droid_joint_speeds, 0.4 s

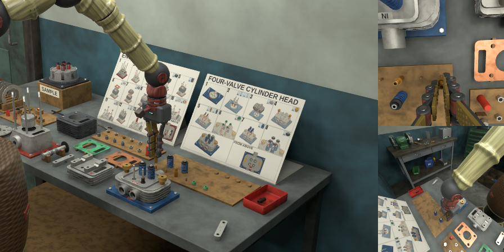R joints -27 29 33 79 1 39 -22, 586 289 74, 0 1 -100, -75 66 1, 7. Torso joints 252. Base. Camera 596 -1530 929, 5 92 -38, 100 -4 3

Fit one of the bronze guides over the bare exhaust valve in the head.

[0.13, -0.34, 0.02, 0.27, 0.00, 0.05, -0.13, 1.00, 0.000, 0.000, 0.000, 0.000]
